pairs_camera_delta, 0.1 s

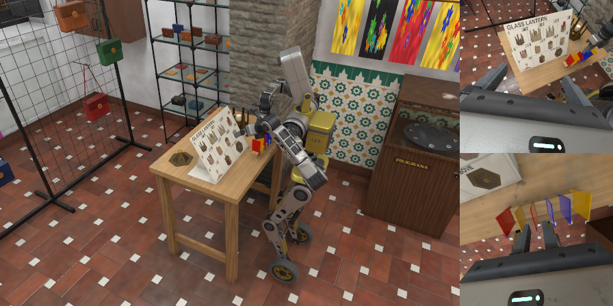R 207 -149 2001, 0 80 59, 54 -50 68, 24. L 84 -95 1507, -40 12 91, 88 -21 42, 110. Base. Camera 1223, -1 -81 -59

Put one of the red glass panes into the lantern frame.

R: position x=-3 y=+13 z=+8 rotation rx=-0.4 ry=-0.3 rz=-0.5 | L: position x=+0 y=+0 z=+0 | base forward=+0 left=+0 turn_left=+0.0
